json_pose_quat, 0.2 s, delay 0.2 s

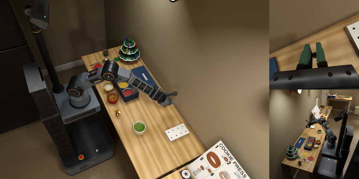R 631 -331 133, 68 -15 -72, -26 -97 -4, 13. Base. Camera -54 -964 1397, 31 52 -79, 89 -45 6
{"arm": {"position": [0.631, -0.331, 0.133], "rotation": [0.030, 0.919, -0.127, 0.373], "gripper": 0.013}, "base": [0.000, 0.000, 0.000]}

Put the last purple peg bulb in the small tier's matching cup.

{"arm": {"position": [0.645, -0.232, 0.149], "rotation": [-0.002, 0.928, -0.056, 0.368], "gripper": 0.009}}
